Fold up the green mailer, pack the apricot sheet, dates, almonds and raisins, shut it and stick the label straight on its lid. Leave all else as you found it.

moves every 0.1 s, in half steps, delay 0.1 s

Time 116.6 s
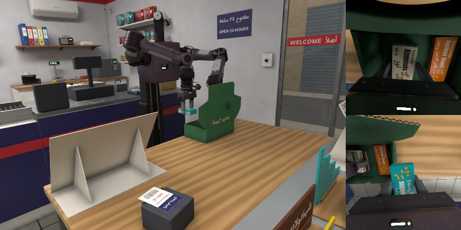C514 R513577562500600500429500430054e445477556 L558610594500600500422500438070e576501654

R504500507 L497404518499502498500
R532516528 L507388529499514498500
R561534548 L522392543500530500500e524428549
R578544555 L540402555500546500500e523426562
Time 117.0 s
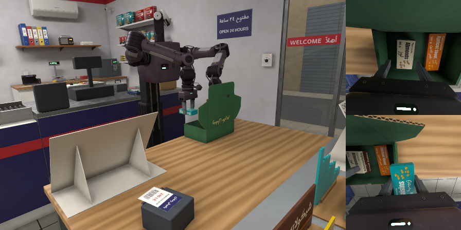C514 R516578564500600500429500430054e449478556 L559593597501600500419501441070e580491660

R577548553 L553412563501558497500
R564562543 L556418566501564497500
R551576530 L555418562501566497470
R535588512 L557422554501570497500e503452570
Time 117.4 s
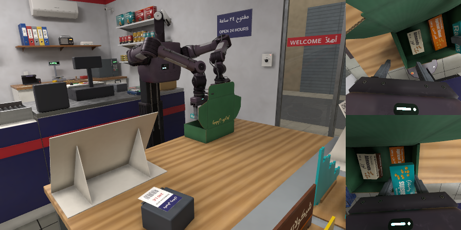C514 R534593575499600500429500430054e471490563 L572571612502600499401502485070e586473682

R518592498e533572519 L557430535501574497500e495456550
R505576494 L556448493501576497500e489468505
R499554496499500498516 L556468451501576497500e483480459
R496528495 L556482424501578496500e475486428
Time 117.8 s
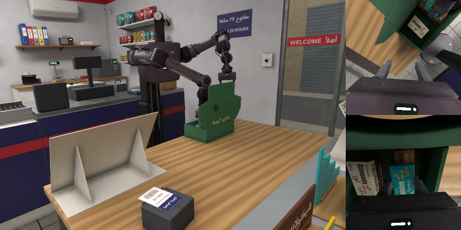C514 R538609576500600500429500430054e476500566 L583558616503600498406503534059e585467688

R494500500 L552490419499572496500e471492421
R490446503500500500500 L530494449499546496500e481500445
R483398505500498500500 L506496486e493504477
R473380500500488500500 Le498502492
